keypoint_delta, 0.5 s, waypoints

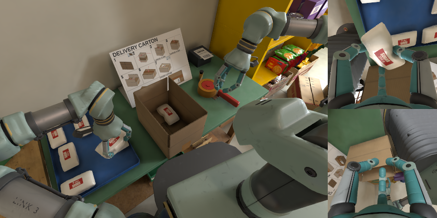R 215 476 491, -35 91 -24, -13 -30 -94, 20, tips 0 -18 146, 16 9 147, -15 9 147. L -194 571 307, -5 100 0, -81 -5 59, 67, tips 0 35 147, 39 -25 147, -36 -22 147. Base. Camera 733, -1 78 63, 100 2 0

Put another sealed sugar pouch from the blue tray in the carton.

R500500500t500500500i500500500m500500500 L535433541488497460489503535t500496499i499503499m501502500 B500500500
